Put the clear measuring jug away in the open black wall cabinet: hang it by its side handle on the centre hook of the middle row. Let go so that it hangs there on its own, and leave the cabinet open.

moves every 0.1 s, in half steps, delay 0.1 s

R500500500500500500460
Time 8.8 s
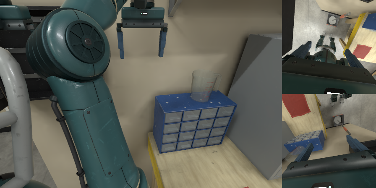C529 R503529361500600501401500484110e477510301 L421530343500600499599500517110e382510290

R524512505494502491460e494508518 L499494506506500501500
R560530510485504479460e492518543 L498484517515500503500
R593544509474506467460e499522556 L496474528524500505500
R613548499461508458500e505526563 L496468534530500505500
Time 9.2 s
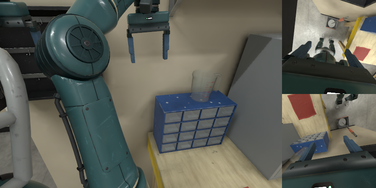C529 R511533363511599493402510485087e476512305 L421527345499600507599500517110e383510289

R616538484453508452500e505530565 L496464534534500506500e500496490
R605520473448506453500e502534559 L494464534534500506500
R587504469444506456500e501536557 L493468532532500505500
R570492467441506461500e501538553 L496472526526500504500
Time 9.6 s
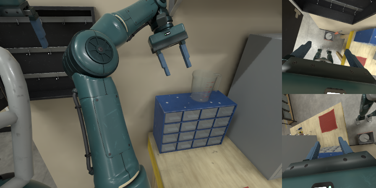C529 R535540359541581458409537482061e477518318 L420520353494595531599500517110e384509287

R555482464436508466500e500542551 L498480517517500502500
R540476468435512470500e500544549
R524472474438516474500e501544547
R513472478440520480500
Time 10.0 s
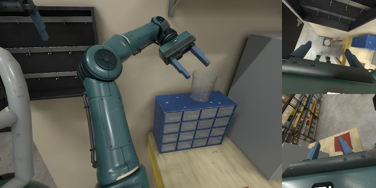C529 R546536352552540425417546468061e477527330 L419516356493591541599500517110e384508285

R504472485440524482500e499566554
R498474490438530482500e495590563
R489476497440534483500e501600564
R486480501443538487500e511600555
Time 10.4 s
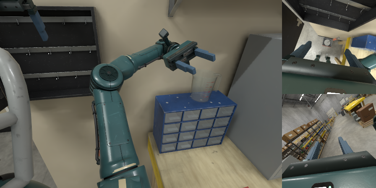C529 R547530348537494407416542464061e477542342 L419516356493591541599500517110e384509285

R486486503450542487500e526600547
R485490506454546487500e537602541
R484494510457550486500e547602532
R484496512459552483500e558602525
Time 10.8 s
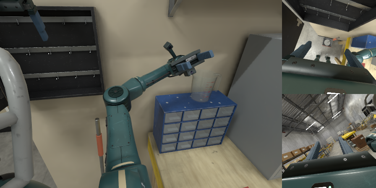C529 R543526349503457410411539478061e482564353 L419516356493591541599500517110e384509285

R484498512462556480500e570598516
R484498512468558477500e581598503
R487500513474558476500e593588494
R487500515477558473500e599576482
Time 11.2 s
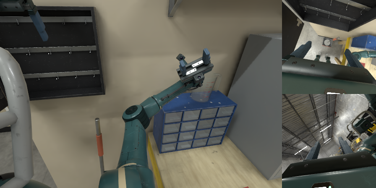C529 R539526352459438433414551505061e498586356 L419516356493591541599500517110e384508284

R485500516481558472500e603566473
R485500516484558469500e606556462
R488500519486556466500e612540452
R491500523489556464500e613528440
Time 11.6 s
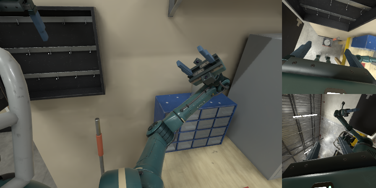C529 R536526356423445468437571531061e520600351 L419516356493591541599500517110e384509285

R492502525493558461500e614510434
R494502528494558458500e609496424
R498504533494556458500e596480428
R503506538496554458500e581466433
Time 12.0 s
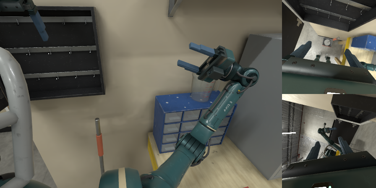C529 R534527363404472509479586546061e545603336 L419516356493591541599500517110e384508285

R509508545497552455500e564458441
R514512550497550455500
R521514555497550453500
R529518559497550453500
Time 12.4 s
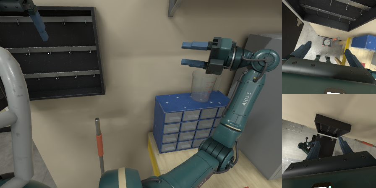C529 R536529373412505546527586543061e560594324 L419516356493591541599500517110e384508284

R536524565495548452500
R542530572492546450500e507454496
R545534578490544449500
R545538584486542450500
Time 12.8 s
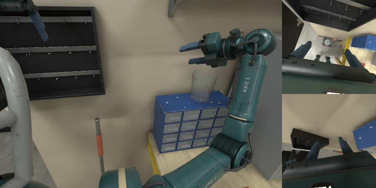C529 R545535388442537572570568522061e564584319 L419516356493591541599500517110e384508284

R543542586482542449500
R541544587480542449500
R539546585478544452500
R539550583476546452500
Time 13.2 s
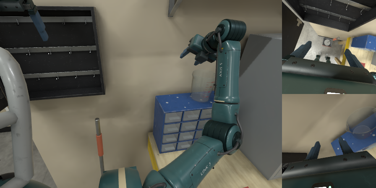C529 R555545406486562577592537488061e560576325 L419516356493591541599500517110e384508284

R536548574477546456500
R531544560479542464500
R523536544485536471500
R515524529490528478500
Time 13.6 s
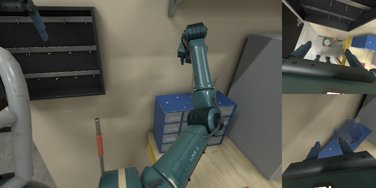C529 R563554420526572565590506457061e550571335 L419516356493591541599500517110e384508284

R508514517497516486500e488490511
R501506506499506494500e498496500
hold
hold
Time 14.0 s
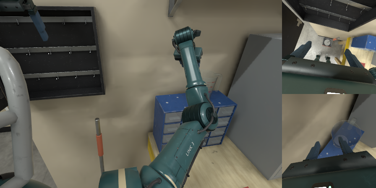C529 R565558424543571556583493445061e547570337 L419516356493591541599500517110e384508284

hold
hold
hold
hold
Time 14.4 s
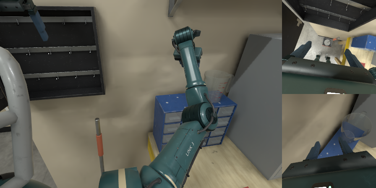C529 R565558424543571557583494445061e547570338 L419516356493591541599500517110e384508284

hold
R524504498504504499491
R550506496505508497500
R565508495507512494500
R567510496507512494488
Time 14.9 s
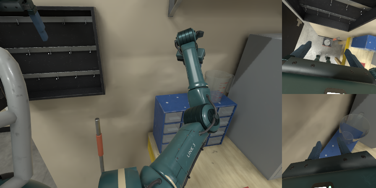C529 R570558424545569557582494443052e549570336 L419516356493591541599500517110e384508284

R560516502505510497500
R554520510505508497500
R544530520
R536536528501500498490
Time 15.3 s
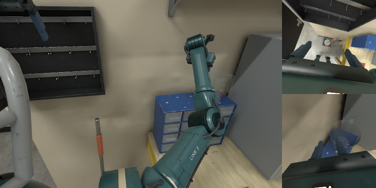C529 R584562424552565556577494436040e551572334 L419516356493591541599500517110e384508284

R531538534
R526536531500500500500
R520528524
R514518517
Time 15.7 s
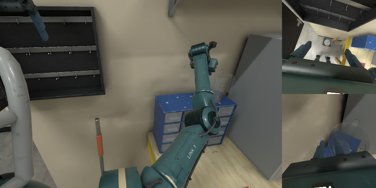C529 R590569430552564556577494436030e549573337 L419516356493591541599500517110e384508284

R508508508
hold
hold
R500500500500500500470
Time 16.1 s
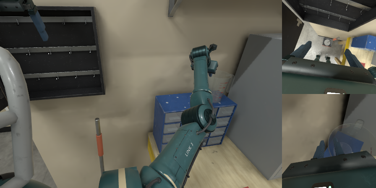C529 R593572433552564556577494436030e547572338 L419516356493591541599500517110e384508284

R502500500
hold
hold
hold
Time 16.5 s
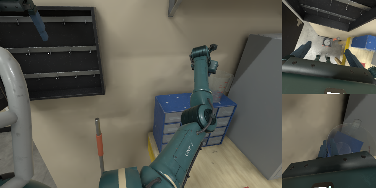C529 R593572433552564556577494436008e547572338 L419516356493591541599500517110e384508284

hold
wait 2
R498482492
R496464484500498502500
R483456473500492502500
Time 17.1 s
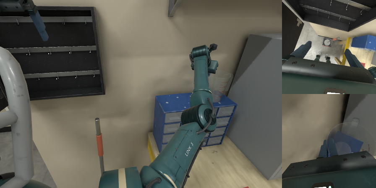C529 R593571432552564556577494436008e547571338 L419517356493591541599500517110e384508284

R469460464501486504500
R454472455500478508500
R440482449500470510500e550520451
R429486445500466510500e548520445
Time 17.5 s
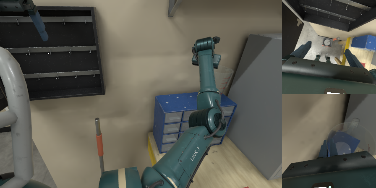C529 R587563425543566561583498444008e553572332 L419516356493591541599500517110e384508285

R424488442499466513500
R424488442499466513500
R424490442501464512500
R421490439501464512500
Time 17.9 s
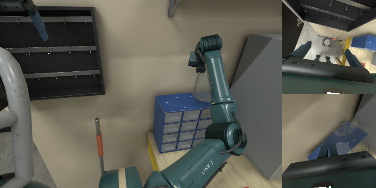C529 R571560413521568570594506466008e562576322 L419516356493591541599500517110e384508285

R421488437499464513500
R421486439499464513500
R421488439501464512500
R422488443503464514500
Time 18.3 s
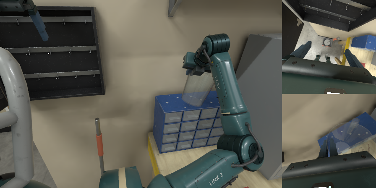C529 R556558401498569572598514489008e567578313 L419516356493591541599500517110e384508285

R421488447505466513500
R419490456507466513500
R417490464510468514500
R415490471512468514500
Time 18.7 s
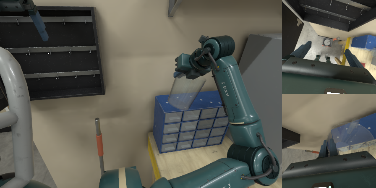C529 R537556388470564570595524518008e570579306 L419516356493591541599500517110e384508285

R415490473514470515500
R415490473516470515500
R415488473516470515500
R415488473516470515500
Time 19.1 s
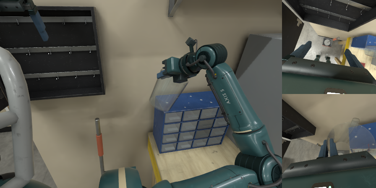C529 R518554381448553567585530542008e572579300 L419516356493591541599500517110e384508285

R415490473516470515500
R417490473514470515500
R417490473514470515500
R417490471516470515500
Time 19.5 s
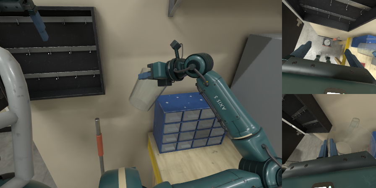C529 R500552375429539558570533563008e573579298 L419516356493591541599500517110e384508285

R419490470516470515500
R421490470516470515500
R419488470516470515500e489508531
R419488470516470515500
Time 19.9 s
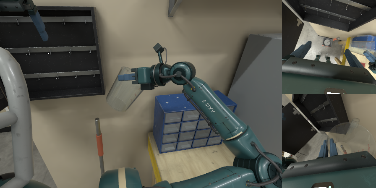C529 R481550369413524543549531581008e572581302 L419516356493591541599500517110e384508285

R417490471516470515500
R417492479514472515500
R415490490514476515500e461526575
R413488505514478515500e448520583
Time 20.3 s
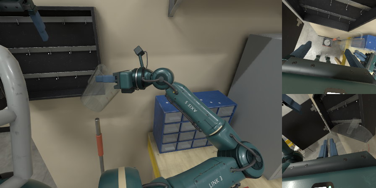C529 R463548363404510525526525593008e567585314 L419516356493591541599500517110e384508284

R411486515514482515500e438524585
R409486522514484515500
R407488524512484518500
R410488526512486518500
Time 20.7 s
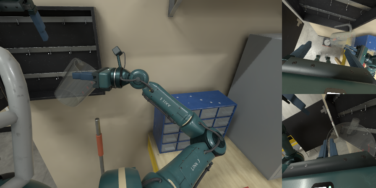C529 R443545365401497510509517598008e553590333 L419516356493591541599500517110e384508284

R415490525512488514500
R429490521511488512500
R445492517509490510500
R470496511504496507500
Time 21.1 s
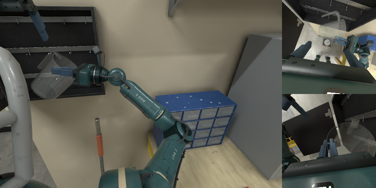C529 R426543369401487500498510599008e533596346 L419516356493591541599500517110e384508284

hold
R502498500
hold
R498500500
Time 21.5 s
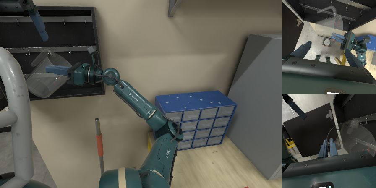C529 R420542371402483496495507600008e528598348 L419516356493591541599500517110e384508284

R489496507
R480492513500502500500
R479494515500504500500
R482498519
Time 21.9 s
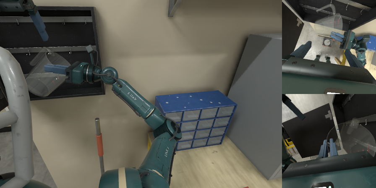C529 R419541372401483497495507600008e526596349 L419516356493591541599500517110e384508285

R491498521
R497502521
R502508516500500502500
R502514510500498502500
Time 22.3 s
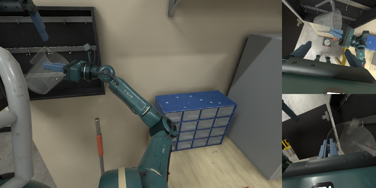C529 R416541377401483498497507600008e523596351 L419517356493591541599500517110e384508285

R503516505502498501500
R503516505504498501500
R503514505
R503512503502498501500
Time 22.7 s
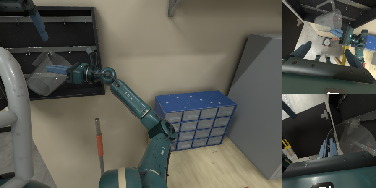C529 R416545379402483497495506600008e522600350 L419516356493591541599500517110e384508285

R503508503
R500504502
hold
hold
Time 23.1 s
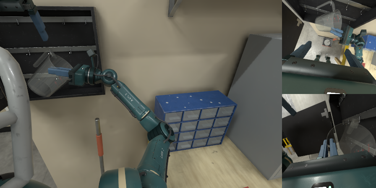C529 R417546379402483495494505600008e521602350 L419516356493591541599500517110e384508285

R500500502498502500528
hold
R500500502500500500500
hold
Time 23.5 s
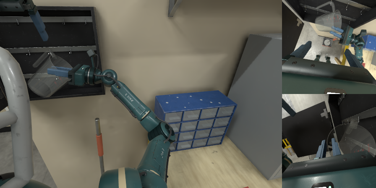C529 R417546380402482496495506600019e522602350 L419516356493591541599500517110e384508285

hold
hold
R508494500500500500506
R524482498
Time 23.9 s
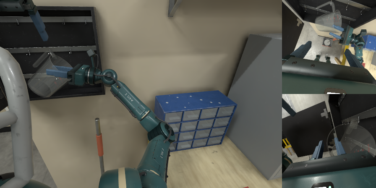C529 R417546380402482496495505600036e521602350 L419516356493591541599500517110e384508285

R539472493500500500540
R549468482500500500540
R553474465500500500540
R554484442500500500540
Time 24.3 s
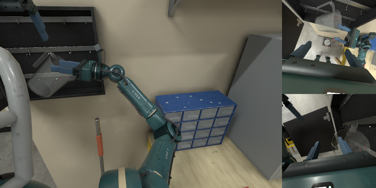C529 R426541377402482496495505600064e527599349 L419517356493591541599500517110e384508285

R554492423500500500540
R555496413500500500533
R550500416
R542500426
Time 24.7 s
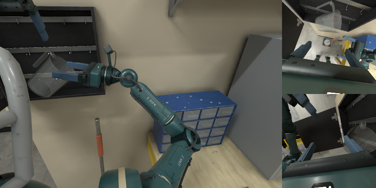C529 R437539362402482496495505600095e542599340 L419517356493591541599500517110e384508285

R529498450
R513500478
hold
hold
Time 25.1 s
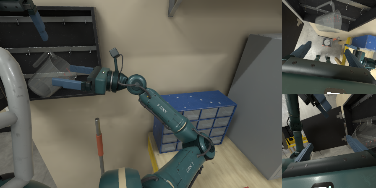C529 R443539351402482496495505600110e550598333 L419516356493591541599500517110e384508285

hold
hold
hold
hold
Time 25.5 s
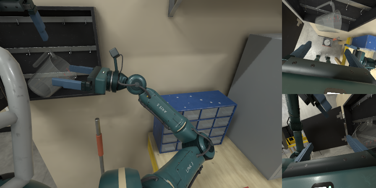C529 R443539351402482496495505600110e550598334 L419516356493591541599500517110e384508285

hold
hold
hold
hold
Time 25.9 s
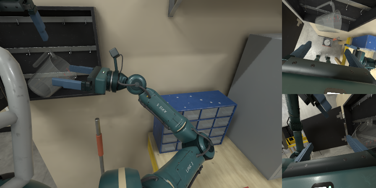C529 R443539351402482496495505600110e550598334 L419516356493591541599500517110e384508285

hold
hold
hold
